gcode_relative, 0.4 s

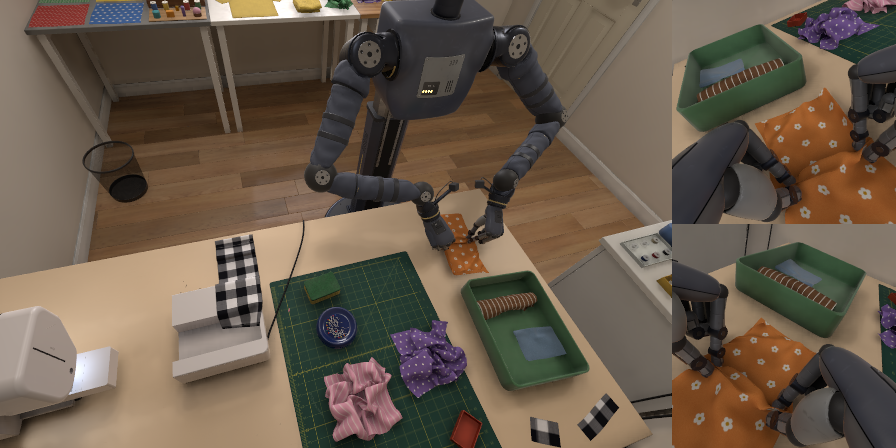R 426 13 765, -4 36 -93, 99 13 0, 0, tips 17 34 126, 17 49 125, 6 45 63, -10 43 56, -22 42 51. L 434 112 766, -5 -35 -93, -99 16 -1, 0, tips 17 -36 125, 17 -50 125, 6 -45 63, -10 -43 56, -22 -41 50. Base. Camera 874 -573 1677, -54 23 -81, 28 96 8

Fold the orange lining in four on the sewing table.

T1 G91 G1 X0.1 Y-0.2 Z14.2
T1 M100 (thumb) 1.0 12.5 -6.1
T1 M100 (index) 3.2 -12.5 -7.5
T1 M100 (ring) 0.1 -0.3 1.2
T1 M100 (little) -0.4 0.0 1.0
T2 G91 G1 X-0.3 Y0.0 Z13.7
T2 M100 (thumb) 2.0 -11.4 -6.0
T2 M100 (index) 3.1 11.5 -7.5
